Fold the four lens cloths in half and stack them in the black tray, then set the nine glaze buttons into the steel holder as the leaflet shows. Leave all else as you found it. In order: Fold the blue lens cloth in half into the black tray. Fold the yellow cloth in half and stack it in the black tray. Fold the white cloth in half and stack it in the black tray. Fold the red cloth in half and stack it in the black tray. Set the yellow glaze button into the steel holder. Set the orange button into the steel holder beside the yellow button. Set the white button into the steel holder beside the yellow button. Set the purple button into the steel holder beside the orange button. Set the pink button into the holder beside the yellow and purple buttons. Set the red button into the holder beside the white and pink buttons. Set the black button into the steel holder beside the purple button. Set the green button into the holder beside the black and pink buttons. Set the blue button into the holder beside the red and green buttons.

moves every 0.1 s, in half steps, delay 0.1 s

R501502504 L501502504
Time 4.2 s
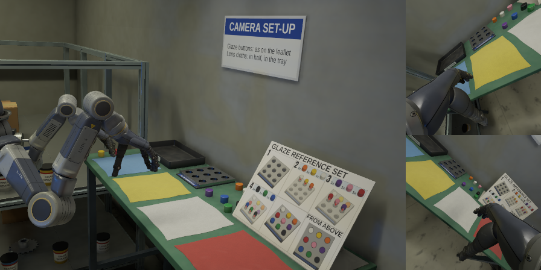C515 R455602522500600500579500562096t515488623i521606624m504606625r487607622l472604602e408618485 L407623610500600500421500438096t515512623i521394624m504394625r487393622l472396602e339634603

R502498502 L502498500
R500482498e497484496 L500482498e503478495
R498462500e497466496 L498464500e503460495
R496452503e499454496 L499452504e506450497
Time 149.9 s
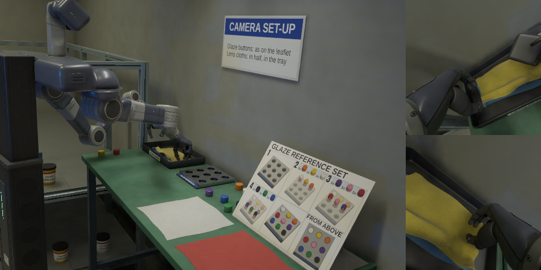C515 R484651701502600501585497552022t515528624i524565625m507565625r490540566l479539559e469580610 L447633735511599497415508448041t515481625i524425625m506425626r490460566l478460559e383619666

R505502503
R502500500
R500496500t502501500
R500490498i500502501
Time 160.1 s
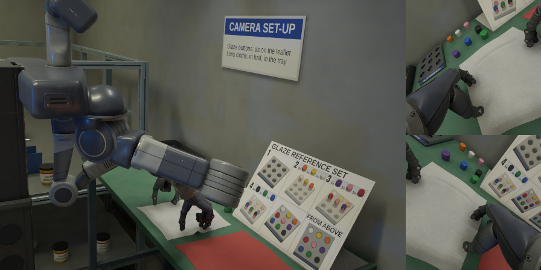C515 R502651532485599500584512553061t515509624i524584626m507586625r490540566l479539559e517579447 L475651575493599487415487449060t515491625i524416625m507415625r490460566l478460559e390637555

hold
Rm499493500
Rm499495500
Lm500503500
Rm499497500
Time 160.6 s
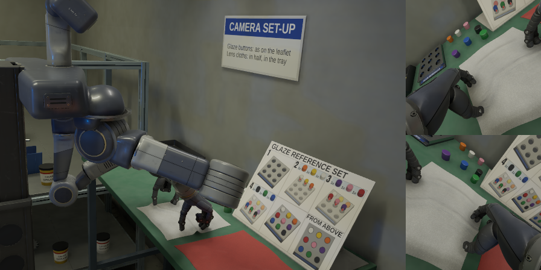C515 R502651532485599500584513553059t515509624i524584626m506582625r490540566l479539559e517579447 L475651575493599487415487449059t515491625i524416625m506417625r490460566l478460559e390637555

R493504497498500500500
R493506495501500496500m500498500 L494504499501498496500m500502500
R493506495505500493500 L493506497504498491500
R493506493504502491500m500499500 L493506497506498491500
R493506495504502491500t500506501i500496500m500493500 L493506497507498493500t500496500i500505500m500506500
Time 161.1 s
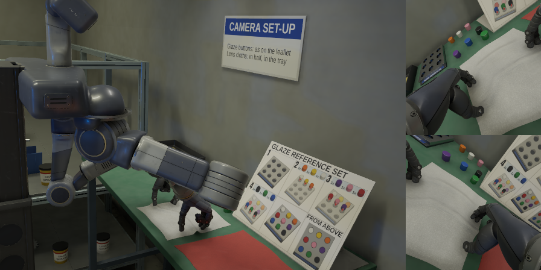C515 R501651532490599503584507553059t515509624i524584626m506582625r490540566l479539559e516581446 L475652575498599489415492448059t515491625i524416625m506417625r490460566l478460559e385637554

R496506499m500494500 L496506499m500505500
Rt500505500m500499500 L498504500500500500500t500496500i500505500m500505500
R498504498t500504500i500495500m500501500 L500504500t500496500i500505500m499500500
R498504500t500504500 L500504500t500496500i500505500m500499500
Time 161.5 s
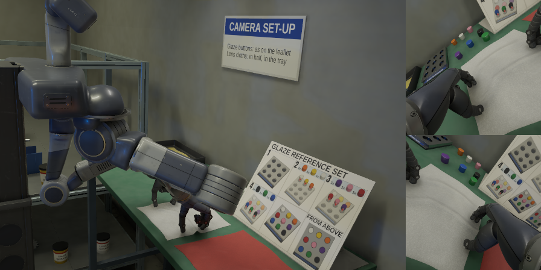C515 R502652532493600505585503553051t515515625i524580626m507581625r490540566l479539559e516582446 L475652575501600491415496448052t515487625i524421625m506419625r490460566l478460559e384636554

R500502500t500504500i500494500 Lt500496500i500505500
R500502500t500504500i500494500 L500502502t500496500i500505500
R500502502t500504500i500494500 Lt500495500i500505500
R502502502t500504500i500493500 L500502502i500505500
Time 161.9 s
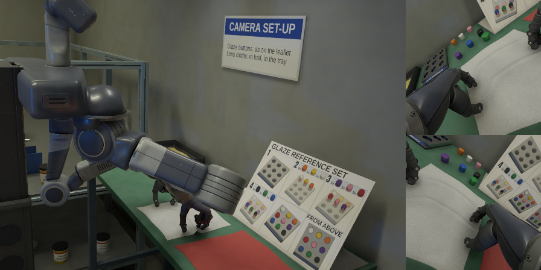C515 R502652532493600504585504553042t515519625i524573626m506580625r490540566l479539559e516582447 L475652575501600491415496448043t515482625i524428625m506420625r490460566l478460559e384636554

Rt500505500i500493500 L502502502t500495500i500505500
R502502502t500505500i500493500 L502502502t500495500i500505500
Rt500505500i500493500 L502502502t500495500i500505500
R502502502t500505500i500493500 Lt500495500i500505500
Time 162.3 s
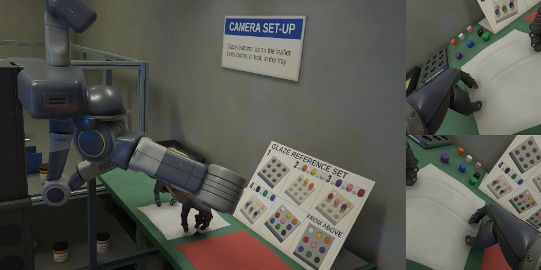C515 R502652532493600504585504553031t515525625i524564626m506578624r490540566l479539559e516582447 L476652576500600491415496448034t515476625i524434625m506421624r490460566l478460559e385637554

R502502502t500505500i500493500 L503502504t500495500i500505500
R502502502t500505500i500492499 Lt500495500i500505500
R502502502t500505500i500492499 L503502504t500495500i500505500
R502502502t500505500i500492499 Lt500495500i500506500
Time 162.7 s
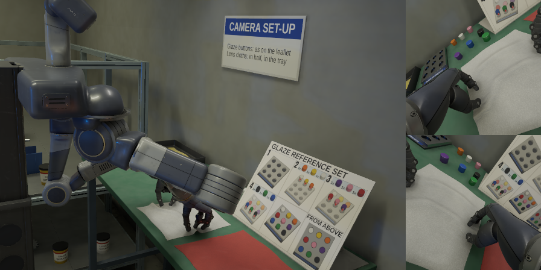C515 R503652533493600504585504552021t515531625i524556626m506577624r490540566l479539559e516582447 L476652576500600491415496448024t515470625i524440626m506422624r490460566l478460559e386637554

R502502502502500500500t500505500i500494500 L503502504500500498500t500495500i500506500
R502502502502500498500t500505500i500494499 L503502504501500496500t500495500i500506500
R502502502501500496500t500505499 Lt500495499i500506499
R502502502503500495500t500506499 L500502502504500497500t499494499i500506499
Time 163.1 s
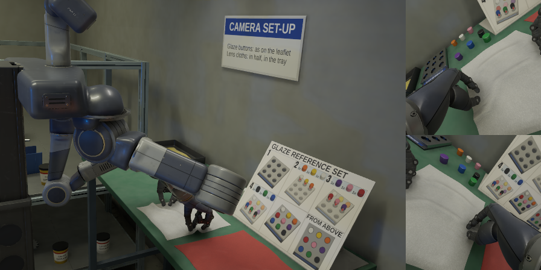C515 R503652533494600505585502553011t515536625i524548625m506577624r490540566l479539559e516582447 L477652576502600492415498448016t516465625i524447626m506422624r490460566l478460559e385637554

R502502502t500506500 L500502502503500495500i500505499
R502502502502502498500 L500502502501500496500
Rt500508500 Lt500496500
R502504502502500498500t501513495i498495498m500495499
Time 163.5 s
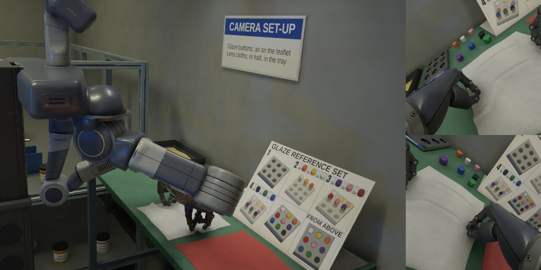C515 R503652533496600507585500552011t515537626i524547625m506581625r490540566l479539559e515583446 L477652576505600493415501448011t515462625i524452625m506419625r490460566l478460559e384636554

Rt504530486i495488495m499485497r500500498l500500498 Lt500494500
Rt507547473i492482490m499476493r500500497l501500497 Lt500492499
Rt508542474i491481489m499480493r500500497 Lt500495499m500501500
Rt507528482i493484491m500486495r500500497l501501497 Lt502478491i496509496m500510498r500500499l501500499
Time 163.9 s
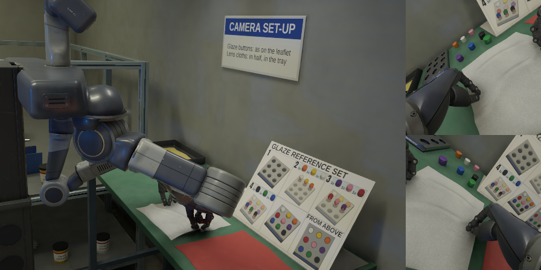C515 R504653534497600508585499552000t513560617i523542623m506568623r490540564l479539557e515584446 L477652576505600493415500448011t515461626i524452625m507418625r490460566l478460559e384636554

Rr500500497 Lt505463480i493517492m499518496r500500497l501500497
Ri493484491r500500497l500500498 Lt507456471i491521488m499521493
Ri493483490r500500497l500500498 Lt508468478m499514496r500500497
Rl500500498 Lt508477484i494515491r500500497l500500498
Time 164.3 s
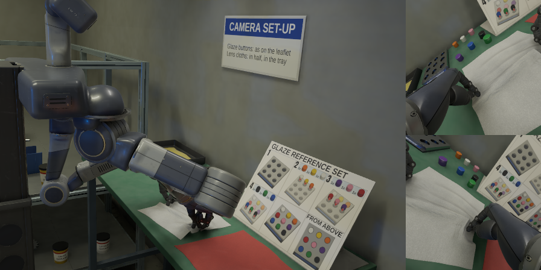C515 R504652534497600508585498552000t512560618i523543623m506567622r490540560l479540554e515584446 L478653577505600493415500448000t512439616i522459622m506432622r490460563l479460556e383636554

Rr500501497l500501498 Lt503517509i502493503m501498504r500500503l500501503
Rl500501498 Lt504514508m501500503
Lm501501502
Rr500501499l500501499 Lt504505503m500503501
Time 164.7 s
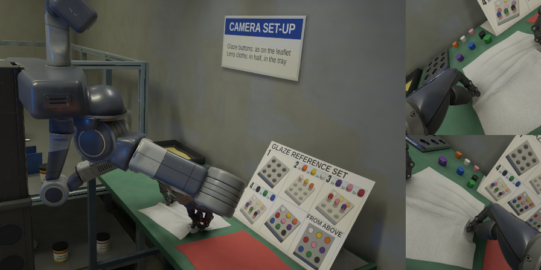C515 R504652534497600508585498552000t512560618i522542623m506567623r490541557l478541552e515584446 L477652577505600493415501448000t511449622i523455624m506433624r490460565l479461559e383636554

Lm500504501
Rr499502499 L497502496500500500500m500504500
R498500498 L497502496t503515501i501488501m500507500
R498498498e503492506 L498500498t503525501i501480501m501498500
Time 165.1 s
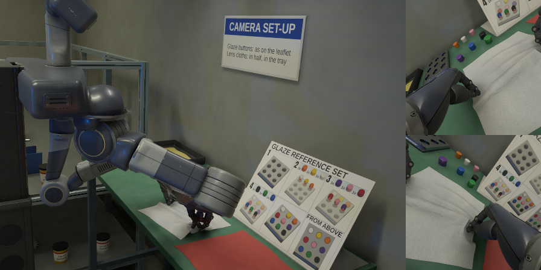C515 R504652534497600508585498552000t512560618i522542623m506567623r490542556l478542551e515584446 L478652577505600494415501448000t512450623i523453624m506436625r490460566l479461559e383636554

R498496498 L498498498t503530501i501472501m501487500
R498492498 L498492498t502527500i500477500m501479499
R498486498 L498488498t501523499i499485500m500481499
R498484500 L498484498502500498500t500512499m499493500
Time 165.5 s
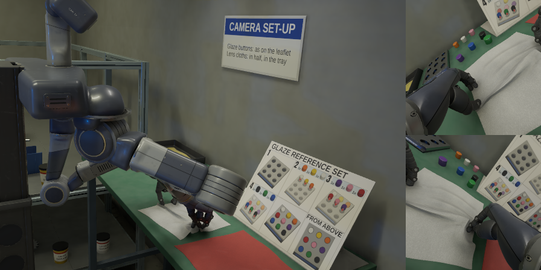C515 R504651533497600508585499552000t512560618i522542623m506567623r490543556l478542551e516582446 L477651577505600494415501448044t515482625i524424625m507421625r490460566l479461559e384636554

R498484500 L498484498t500503500m499501500
R498484500 L498484500t500498501
R498484500 L500484500m500502500
R498484500 L500486500t500498500
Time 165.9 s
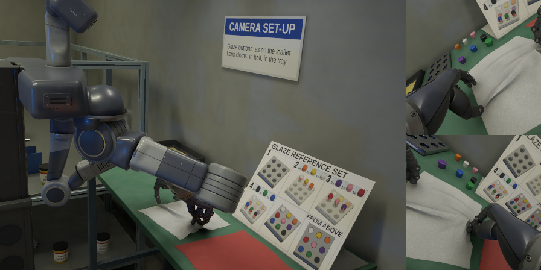C515 R504648534497600508585499552000t512560618i522542623m506567623r490543556l478542551e516580446 L477648577506600494415502448054t515488624i523420625m506419625r490460566l479461559e386637554

R498484500500500498500 L500486500502500498500
R498486498 L498486500
R498488498 L498488500
R498492500 L500492500
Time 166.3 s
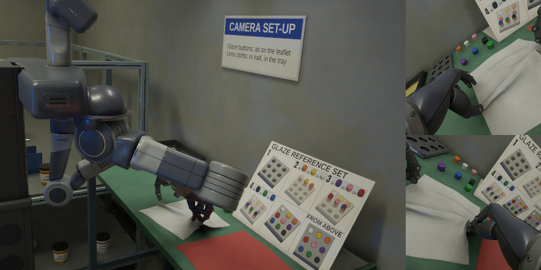C515 R504645533498600507585498552000t512560618i522542623m506567623r490543556l478542551e516579446 L478645577507600495415503448052t515487624i523420625m506420625r490460566l479461559e387637555

R498496500 L500496500
R498498500 L498498500
hold
hold
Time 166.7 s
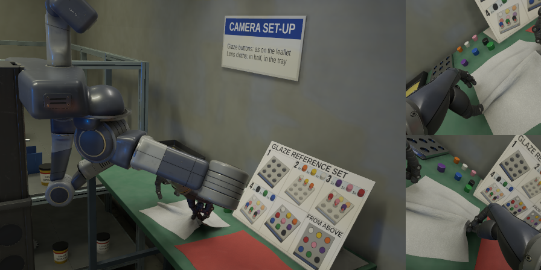C515 R504644534498600507585498552000t512560618i522542623m506567623r490543556l478542551e517579446 L478644577507600495415503448052t515487624i523420625m506420625r490460566l479461559e387637555

L495500497t500497500i500503500m500503500
R500498498 L492500491t500488500i500512500m500511500
R501500496 L490500488i500512500m500512500
L487502484t500489500i500511500m500511500
R499500496 L487506482t500497500i500505500m500505500
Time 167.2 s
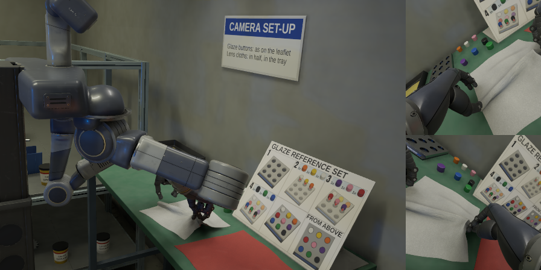C515 R504644533498600507585498552000t512560618i522542623m506567623r490543556l478542551e516579445 L476645575507600495415503448031t516476624i523431626m506431625r490460566l479461559e385637554

R501500496 L485508484t499497500m500503500
R501500494 L486510488t500498499i500503499
R501500494 L488512490t501489497i499506498m500505498r500500498l500499499
R501500496 L490514492t500497500i500501500m500501500r499500500l500499500
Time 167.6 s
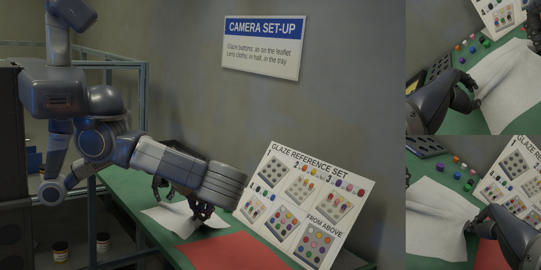C515 R505645532498600507585498552000t512560618i522542623m506567623r490543556l478542551e516579444 L474647572507600495415503448021t515472624i523436625m506435625r490460566l479461559e380636554

Re502494498 L493516493t500493499i500503500m500503499r500500499l500499499
R500500498 L493514495t499505501i501496501m500498501r500500501l500500501
L496510499m500498501r500500501
L500506502
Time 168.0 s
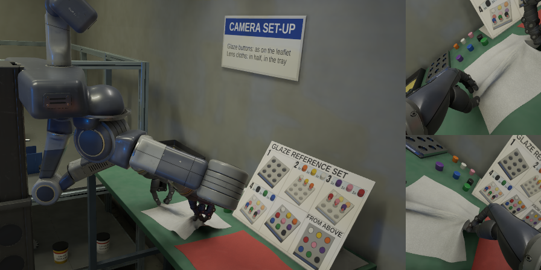C515 R505645532498600507585498552000t512560618i522542623m506567623r490543556l478542551e516578444 L473650571507600495415503448017t515468623i524437625m506437625r490460565l478461559e377635553

R498498498 L507504505t500502501i500499500
L512502508
L514500510
L514500510
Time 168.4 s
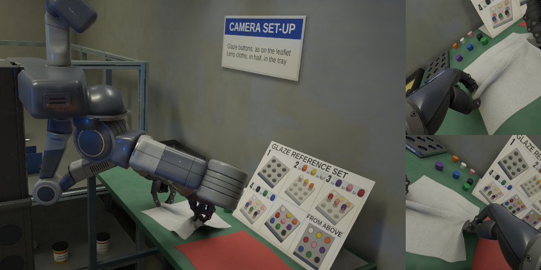C515 R505645531498600507585498552000t512560618i522542623m506567623r490543556l478542551e516578443 L475651572507600495415503448022t515472624i524435625m506435625r490460566l478461559e380636553

L514502510
L512504510
L510506508
L505506505
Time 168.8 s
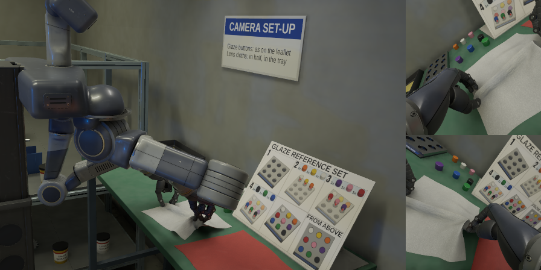C515 R505645531498600507585498552000t512560618i522542623m506567623r490543556l478542551e516578443 L478651574507600495415503448022t515472625i524435625m506435625r490460566l478461559e383636554

L502504502
hold
L500502500
hold
hold
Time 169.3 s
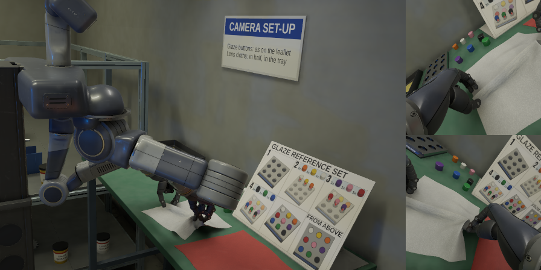C515 R505645531498600507585498552000t512560618i522542622m506567623r490543556l478542551e516578443 L479652575507600495415503448023t515473625i524435625m506435625r490460566l478461559e383636554

L498500500t500494500i500504500m500504500
Lt500493500m500505500
L500500500t500493500i500505500m500505500
Lt500492499i500505500m500505500
Lt500498499i500505500m500505500
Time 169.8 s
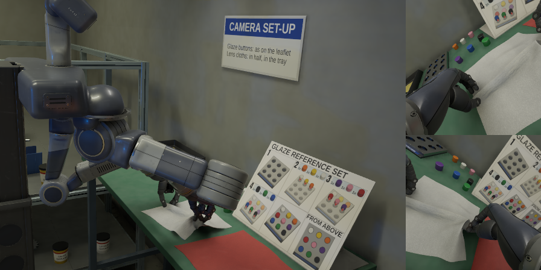C515 R505645531498600508585498552000t512560618i522542622m506567623r490543556l478542551e516578443 L479652575506600495415503448014t515469625i524440625m506440625r490460566l478461559e384636554

Li500505500m500505500
Li500505500m500506500
Li500505500m500506500
Li500506500m500506499
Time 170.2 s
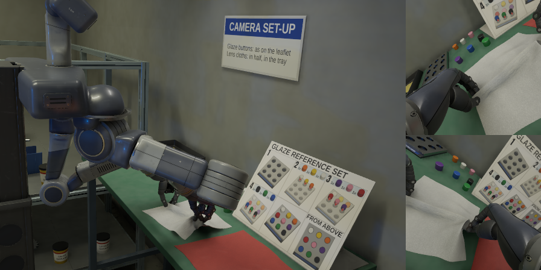C515 R505645531498600507585498552000t512560618i522542622m506567623r490543556l478542551e516578443 L479652575507600495415503448007t515468624i524446626m506446626r490460566l478461559e384636554

Li500506499m500507499
Lt500498500i499504499m500502499
Lt502481494i497508496m499509495r500500499l501500499
Lt504465485i495515493m498516490r500500497l501500497
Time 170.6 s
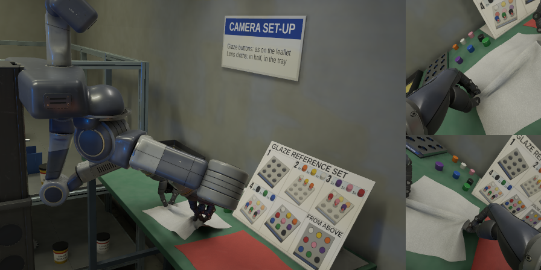C515 R505645531498600507585498552000t512560618i522542622m506567623r490543556l478542551e516578443 L479652575507600495415503448002t515467625i524451625m506450626r490460566l478461559e383636554

Lt507456475i494520489m497520486
Lr500500497l501500497
L498500500i494521488m498519487r500500497l501500498
Lt507458475i493522488m497519487l500500498
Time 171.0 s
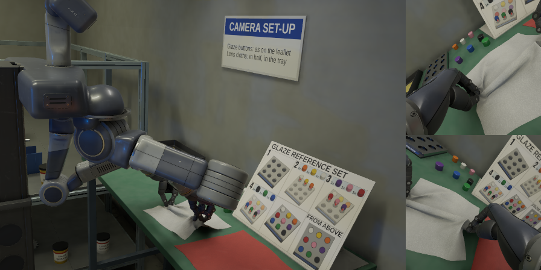C515 R505645531498600508585498552000t512560618i522542622m506567623r490543556l478542551e516578443 L479652574507600495415503448000t514463624i523452625m506454624r490460562l479461556e383636554

R498496500 L498494500r500500497l500500498
R498494498 L498488502l500500498
R498488498502500498500 L500478502502500498500m497519487r500499497l500499498
R500482498 L502468502t507459476m497520487l500499498
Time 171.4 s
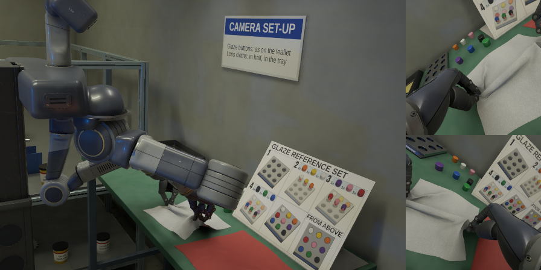C515 R505644531498600508585498552000t512560618i522542622m506567623r490543556l478542551e516577443 L479650575507600495415503448000t515462623i524453625m506454624r490460559l479460553e385636554

R500480498 L502462502r500499498
R500480498502500498500 L502462502r500499499l500499499
R498480498e502486502 L502462502t507458475l500499499
R498480498502500498500 L504462501502500498500r499499499
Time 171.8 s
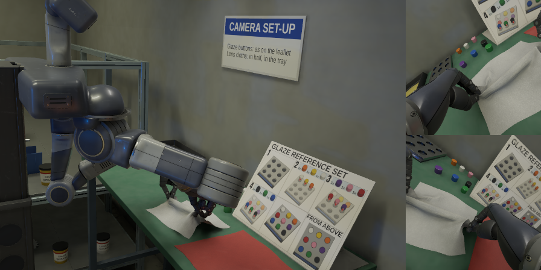C515 R506640531499600509585496552000t512560618i522542622m506567623r490543556l478542551e516575442 L480643575508600496415504448000t515461623i524453625m506455624r490459557l478459552e391637556

R498484498 L502470502r499499499
R498488498 L500478500r500499499
L498488500r500499499
R498498500
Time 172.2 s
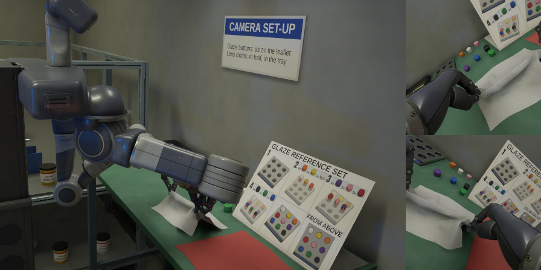C515 R505637531500600510585495552000t512560618i522542622m506567623r490543556l478542551e516574442 L481637575509600496415505448000t515461623i524452625m506455624r490458556l478459551e395637557

R498498500
R498498500500500498500
hold
hold
